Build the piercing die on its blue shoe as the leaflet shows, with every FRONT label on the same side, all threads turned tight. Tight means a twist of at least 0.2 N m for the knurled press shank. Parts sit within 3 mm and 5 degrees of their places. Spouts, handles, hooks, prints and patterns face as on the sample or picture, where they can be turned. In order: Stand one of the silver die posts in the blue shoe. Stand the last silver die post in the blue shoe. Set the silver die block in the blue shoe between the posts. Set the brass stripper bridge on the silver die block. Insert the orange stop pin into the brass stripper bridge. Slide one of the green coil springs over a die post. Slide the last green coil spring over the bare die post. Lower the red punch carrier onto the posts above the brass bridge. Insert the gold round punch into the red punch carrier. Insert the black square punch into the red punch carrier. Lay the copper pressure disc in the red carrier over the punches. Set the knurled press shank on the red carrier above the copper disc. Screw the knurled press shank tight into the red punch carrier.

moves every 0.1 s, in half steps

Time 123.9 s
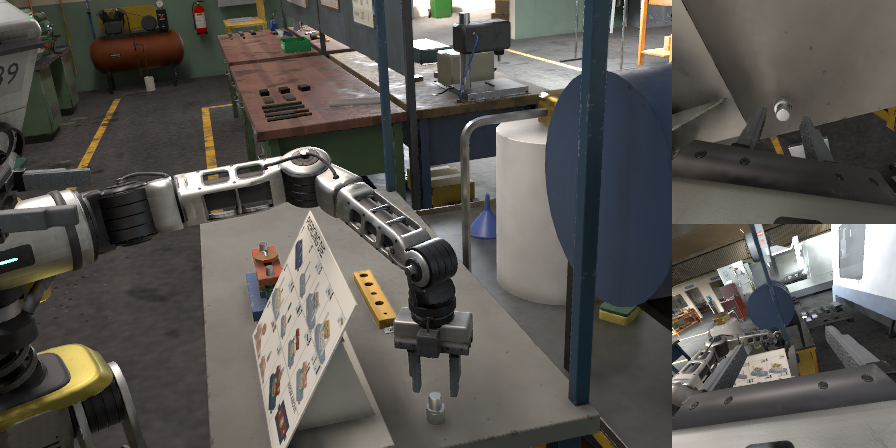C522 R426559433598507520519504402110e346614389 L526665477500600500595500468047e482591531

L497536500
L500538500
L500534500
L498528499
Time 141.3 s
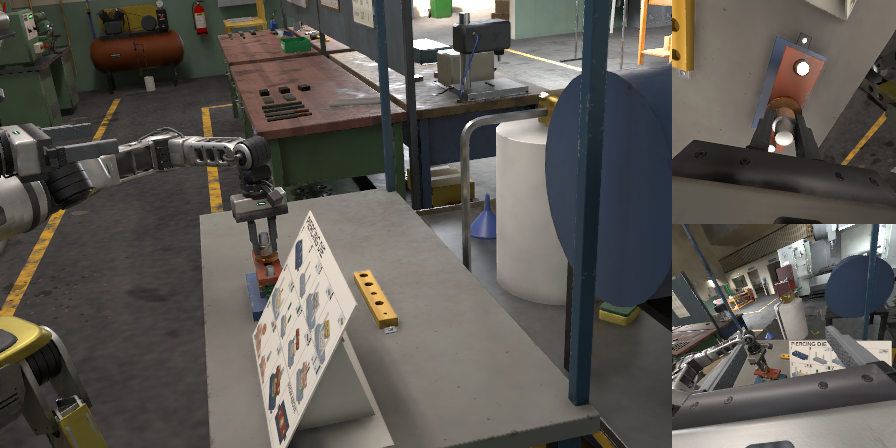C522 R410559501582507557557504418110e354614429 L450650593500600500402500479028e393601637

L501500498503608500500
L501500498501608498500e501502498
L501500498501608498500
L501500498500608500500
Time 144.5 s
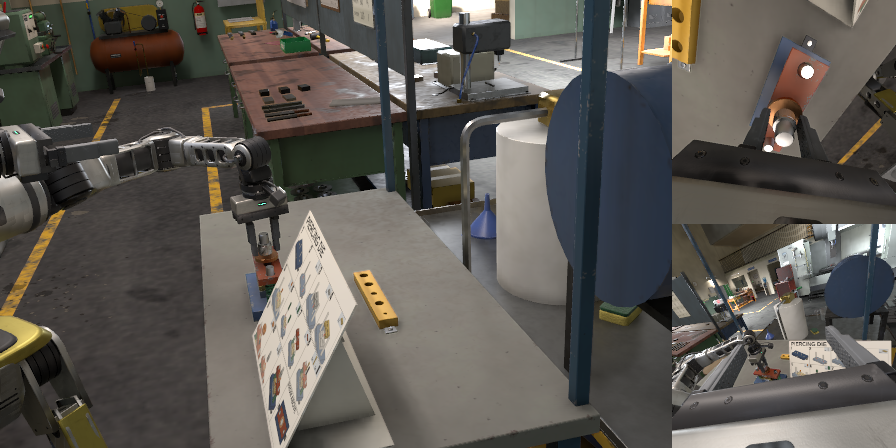C522 R410559501582507557557505418110e354614429 L451650593500600501412501453038e394601637

L500500500500392500500
L500500500498392499500e501502498
L500500500498392499500
L500500500500392500500
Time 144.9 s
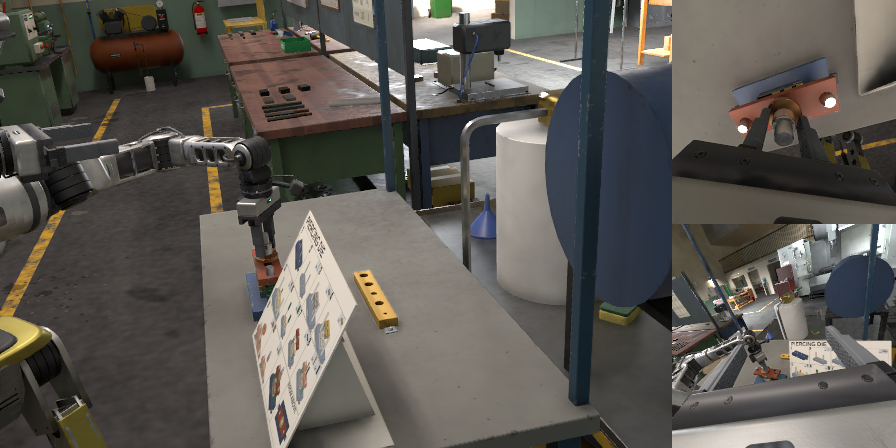C522 R410559501582507557557504418110e354614429 L451650593500600500464500407038e394601637

L500500500500392500500e501502498
L500500500501392498500
L500500500500392500500
L500500500500392500500e501504498
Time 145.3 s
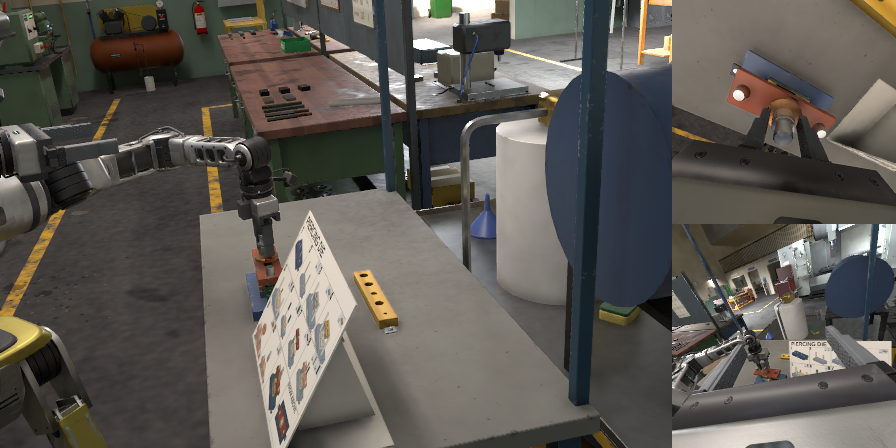C522 R410559501582507557557504418110e354614429 L451650593500600501553501415038e394601637

L500500500500392497500
L500500500500392497500
L500500500500392500500
L500500500500392500500
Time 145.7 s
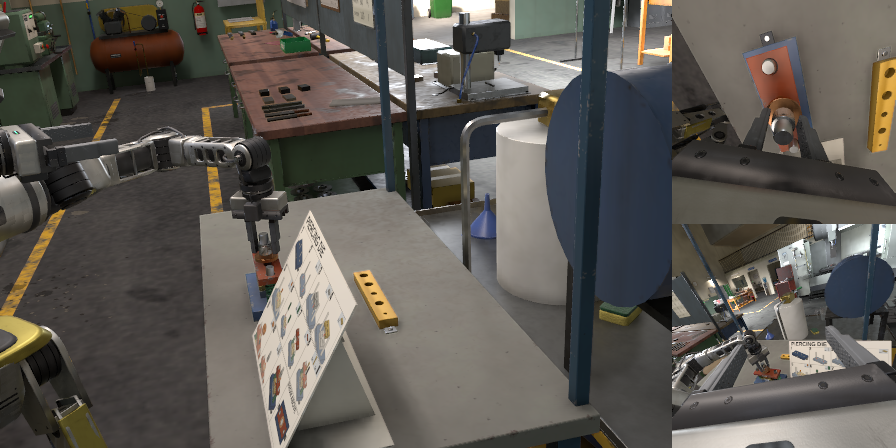C522 R410559501582507557557504418110e354614429 L451650593500600501596500471038e394601637

L500500500500392500500e501506498
L500500500498392499500
L500500500498408499500
L500502500500450500500
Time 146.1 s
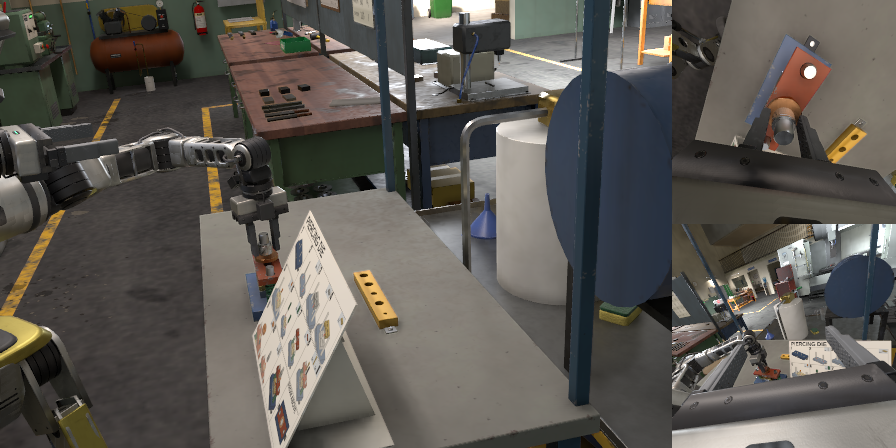C522 R410559501582507557557505418110e354614429 L451650593500600501587499549038e394602637

L500500500
hold
hold
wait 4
L499500502500500500462
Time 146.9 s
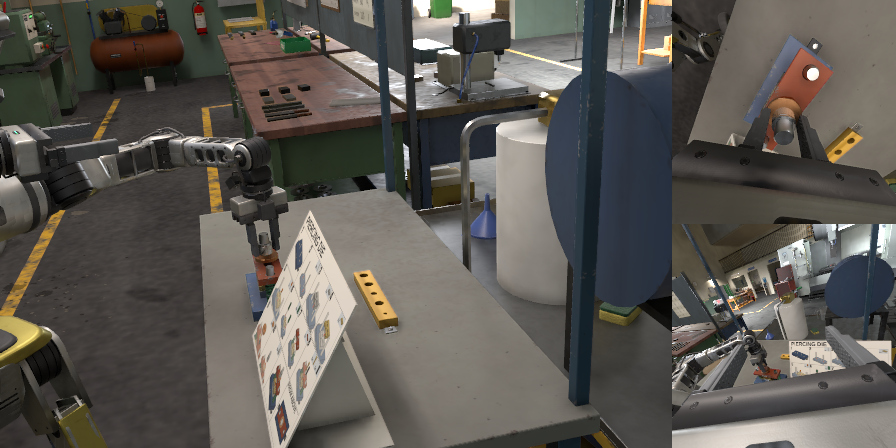C522 R410559501582507557557504418110e354614429 L451650593500600501586499551038e394601637

hold
hold
hold
L500500500500518500500
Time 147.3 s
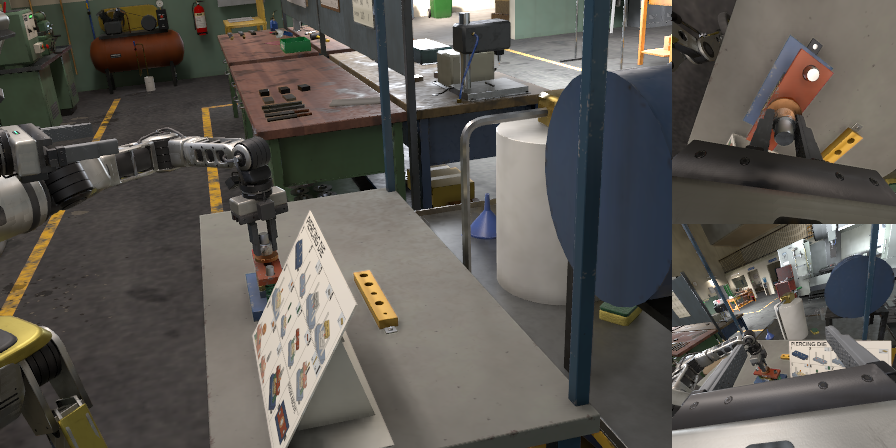C522 R410559501582507557557505418110e354614429 L451650593500600501586499551028e394602637

L500500500500558500500
L500502500500592500500e501502498
L500502500502606501500
L500502500502608501500
